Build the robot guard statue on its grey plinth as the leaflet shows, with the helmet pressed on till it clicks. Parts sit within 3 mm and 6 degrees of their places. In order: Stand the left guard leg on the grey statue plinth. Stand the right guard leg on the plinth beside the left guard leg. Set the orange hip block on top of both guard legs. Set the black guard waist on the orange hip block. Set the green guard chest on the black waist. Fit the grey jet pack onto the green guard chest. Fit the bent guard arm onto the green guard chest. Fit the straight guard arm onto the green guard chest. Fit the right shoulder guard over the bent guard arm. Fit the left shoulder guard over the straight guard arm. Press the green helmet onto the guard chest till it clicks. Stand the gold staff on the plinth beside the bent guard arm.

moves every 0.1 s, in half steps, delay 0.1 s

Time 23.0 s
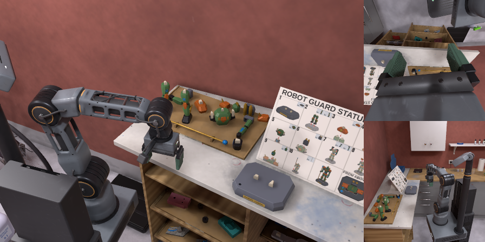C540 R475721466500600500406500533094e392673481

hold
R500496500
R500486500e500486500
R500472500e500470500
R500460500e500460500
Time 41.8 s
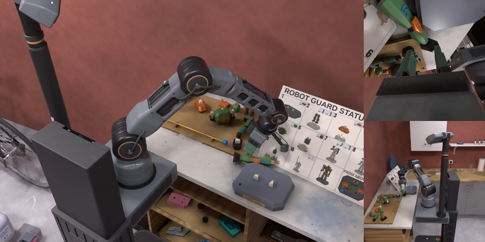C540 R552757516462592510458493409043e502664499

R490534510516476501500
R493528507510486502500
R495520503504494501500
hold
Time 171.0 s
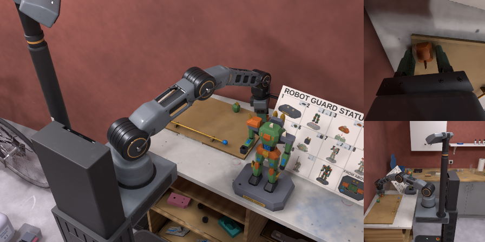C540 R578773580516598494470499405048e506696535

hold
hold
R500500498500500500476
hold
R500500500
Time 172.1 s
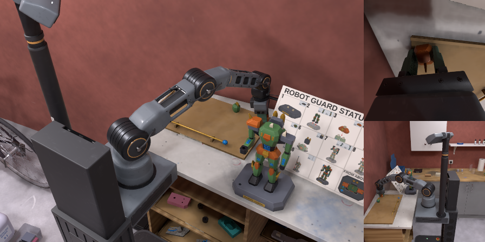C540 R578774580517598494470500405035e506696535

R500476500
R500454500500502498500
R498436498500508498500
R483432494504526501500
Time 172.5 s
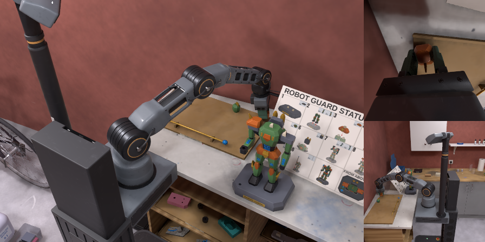C540 R578765580517598494468500405035e504691534

R467436491507546504500
R459442490509556504500
R458446487509558504500
R461446480507556506500
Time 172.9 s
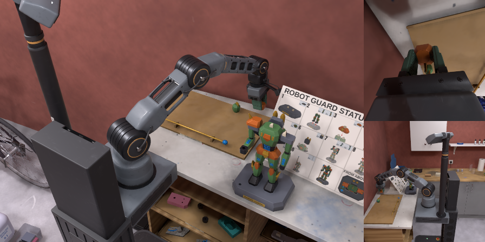C540 R570752577513599495434505425035e499677531

R467442473507556506500
R471440461505558505500
R475436454505560505500
R478430446504558503500
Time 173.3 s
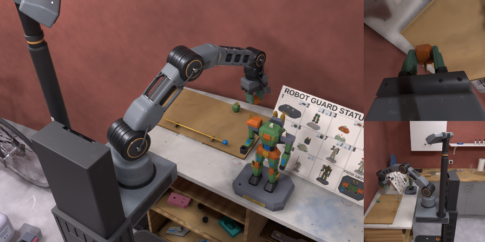C540 R563739569508600495408506460035e493666524

R482428441503558505500
R484426438503558505500
R485424434501558504500
R488424430501558504500
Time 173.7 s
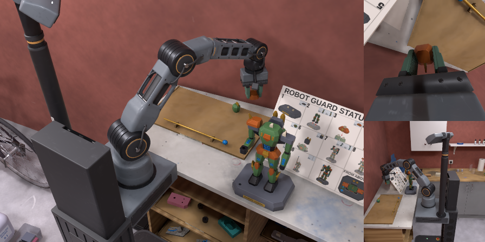C540 R559723556503600495400504503035e487656515

R490422429501560504500
R492428429501560504500
R495432427501558504500
R499440426501558504500
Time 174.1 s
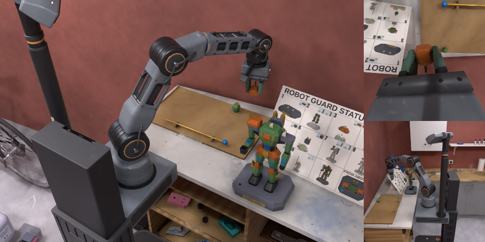C540 R556707540499600496411501546035e481650507

R501446427499558504500
R505452427499558506500
R507458428499558506500
R511466427499558504500
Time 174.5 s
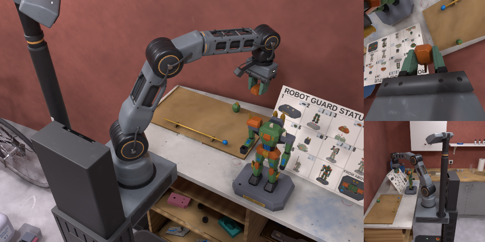C540 R557696524494600498440498580035e480648501

R513474425499558504500
R517480426499558504500
R522486425499558506500
R524494423499556506500
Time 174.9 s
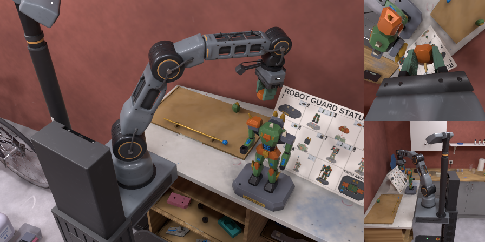C540 R560691508490599501481497598035e482649495

R526500424499554506500
R528504426499552506500
R529506428499552504500
R531508429499552504500
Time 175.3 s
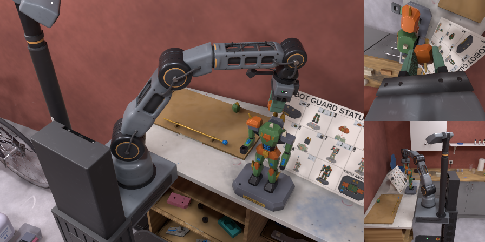C540 R566692492487599506521497598035e489652490

R529510430499548506500
R525514440499540506500
R520514451499534504500
R513514468500522502500
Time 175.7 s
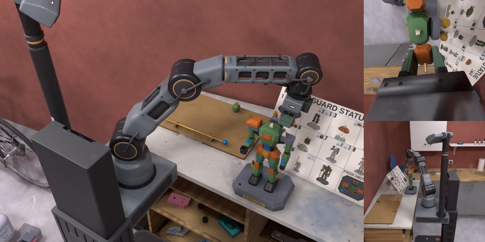C540 R572694478485598510551499586035e496658484

R508514483500512502500
R503508495
R500502498
hold
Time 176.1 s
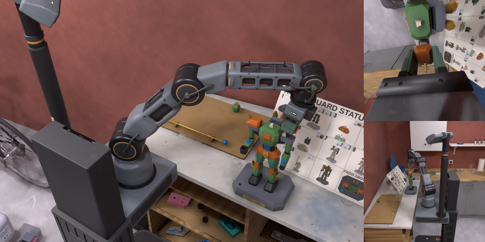C540 R573696476485598511556500583035e498659483

hold
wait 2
R500504500498500500500
R500508500
R500510500500500498500
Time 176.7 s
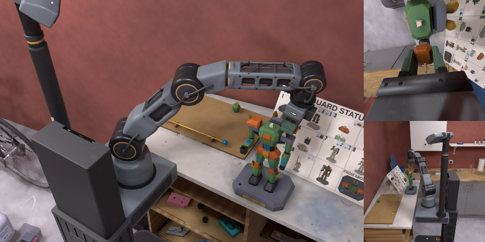C540 R573697476485598510556500583035e497659483

R500510500500500498500
R500510500
R500510500
R500510500
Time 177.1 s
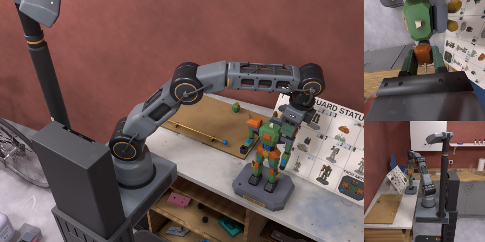C540 R573700476486599510556500583035e497659483

R500510500498500498500
R500510500
R500508500500500500500
R500508500
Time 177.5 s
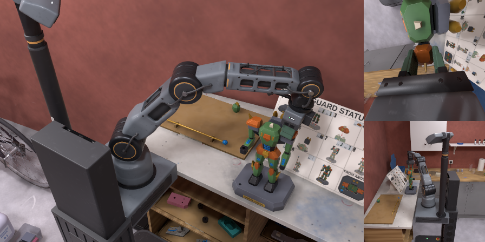C540 R573702476487599509556500583035e496658483

R500510500
R500508500
R500508500
R500508500
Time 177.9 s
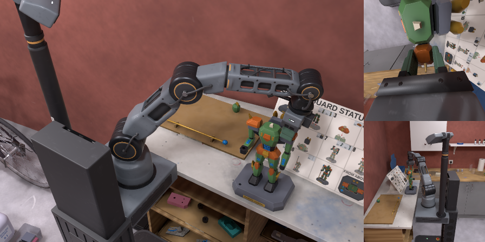C540 R573704476487599510556500583035e496658483

R500508500
hold
R500500500
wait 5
R500500500500500500517
hold
hold
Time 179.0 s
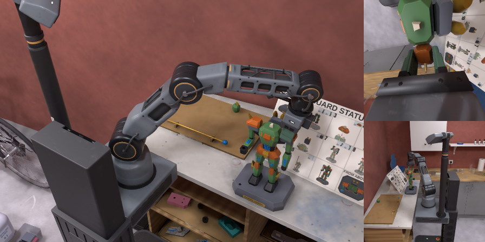C540 R573704476487599510556500583035e496658483

hold
hold
hold
hold
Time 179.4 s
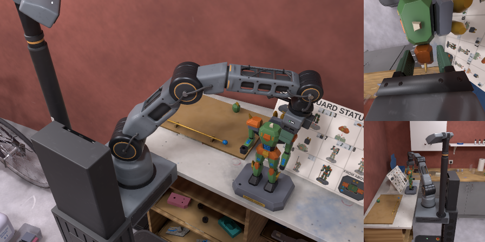C540 R573705476487599510556500583052e496658483

hold
R500490500
R502476498
R502456498
R503440505500496500500
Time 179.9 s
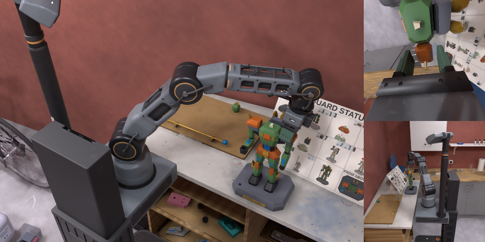C540 R573701476487599509556500583052e497659483

R503434535500482500500
R502442570500468500500
R497468595500462500500
R489496602500464500500
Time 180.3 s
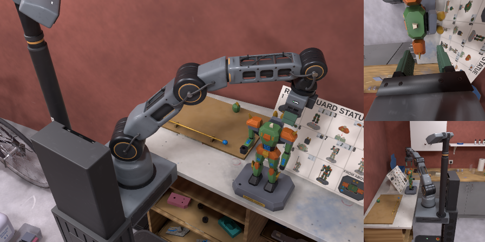C540 R574688486486599507542499591052e499660488

R483518601502470500500
R480532598502474500500
R479544594500478500500
R477546591500480500500
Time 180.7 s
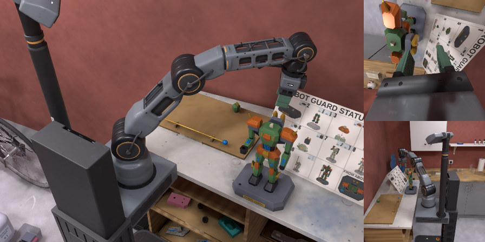C540 R570693508484599504520499598052e495657497

R477550591502480500500
R477552589502482500500
R478554587500482500500
R476556587500482500500
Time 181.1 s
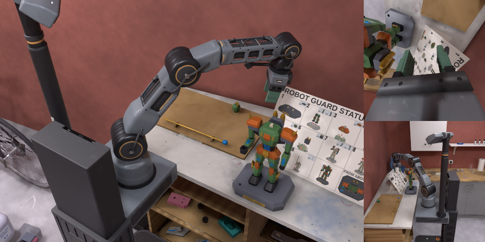C540 R565704527484599502506499600052e492656504

R475558589500482500500
R477558589500482500500
R478558587502482500500
R480558586502482498500
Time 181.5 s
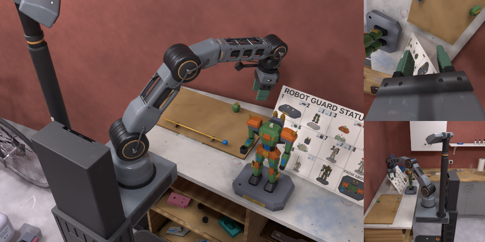C540 R560717547483599499492500600052e493660513

R480560586500482498500
R480560588500482500500
R480560586500482500500
R480562586502482500500
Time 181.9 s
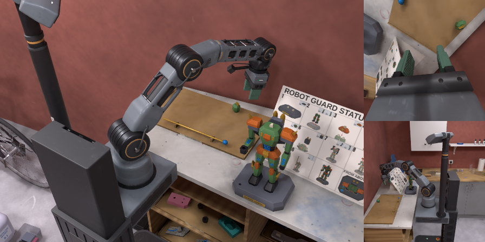C540 R556730566484599496478500598052e495667524

R482564586502482500500
R483566584500482500500
R484566578500484500500
R485564571502486500500
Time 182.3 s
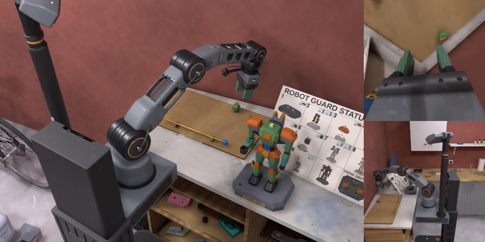C540 R552744585484599494465500594052e497680535

R491558555502488500500
R494548540500490498500
R495534523
R496522509502498500500
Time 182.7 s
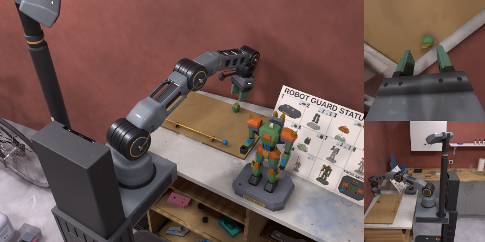C540 R550756596485599493457500590052e498691542

R500510502
hold
R500500500
hold
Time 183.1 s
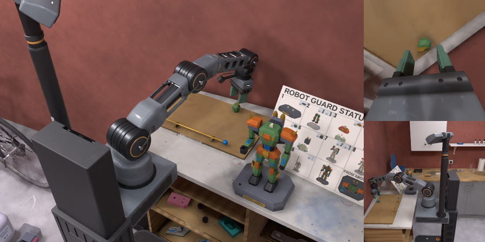C540 R550758597485599494456499590052e498692542

hold
hold
R500508500498500500500
R500518498496500499500
R498534498
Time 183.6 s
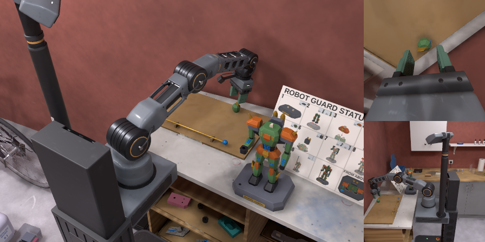C540 R550759596485599493457500590052e499693542

R496544497
R495548497
R496544497
R496532497
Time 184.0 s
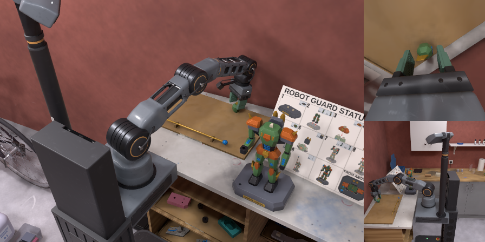C540 R549769596485599492457501590052e499696543

R498520500
R500508500
hold
R500500500
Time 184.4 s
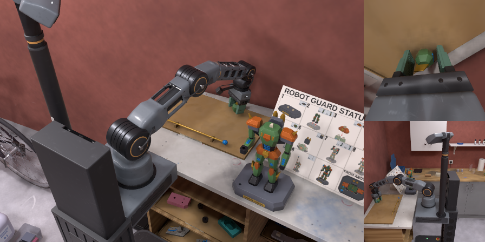C540 R549772596485599492457501590052e499697543

R500500500500500500470
hold
hold
hold
hold
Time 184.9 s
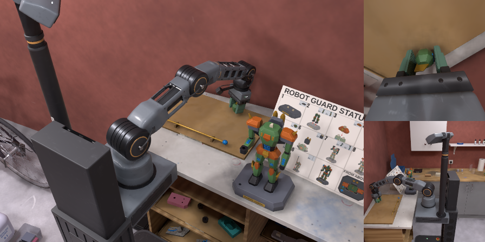C540 R549772596485599492457501590034e499697543

hold
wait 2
R500490500
R500478500
R500462500
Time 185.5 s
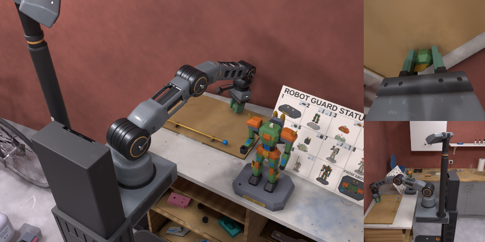C540 R549771596485599492457501590033e499696543

R500452500
R499452494500496500500
R501460486502490500500
R503456468504480501500
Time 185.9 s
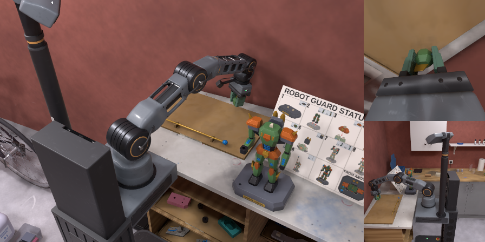C540 R549762595485599492455500589033e498690541

R505446448506470499500
R506436430507460497500
R506434420507454495500
R505434415507452495500
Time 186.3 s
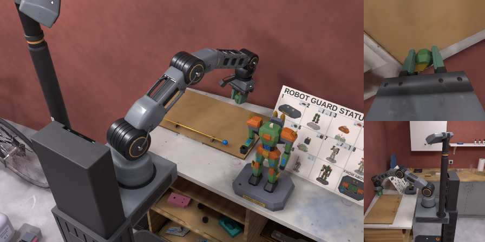C540 R550750582489599494434497575033e494672531

R505432415507450497500
R508432414507448497500
R508434414505448495500
R506434413503450495500
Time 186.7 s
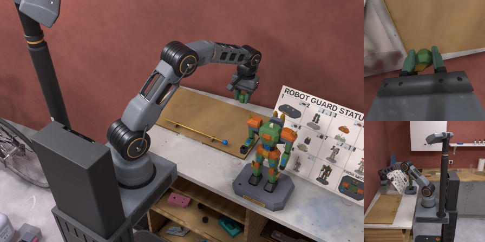C540 R551735564494600497410496544033e487658518

R506434413503452495500
R508434414501452494500
R508436412499452494500
R508436412499454496500
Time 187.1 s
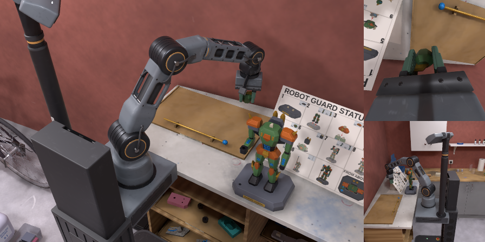C540 R552721545500600498400500508033e479649507

R508436412499454496500
R510438412497454493500
R510440410495456493500
R511442408493456494500
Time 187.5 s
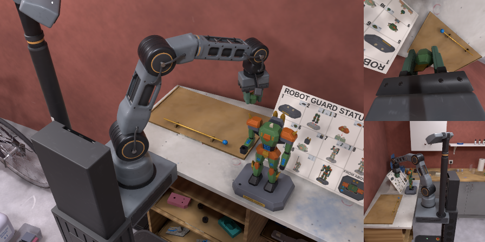C540 R554707525505600498404504474033e472644498

R513444407493456494500
R516448405491456496500
R517452408491456496500
R520462412491458496500
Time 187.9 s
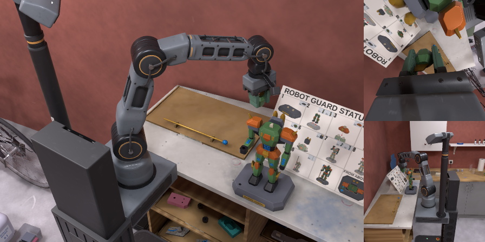C540 R556695505510599495418505443033e468643493

R521472417490460498500
R519484428490464498500
R517492440490470498500
R510502461492480498500
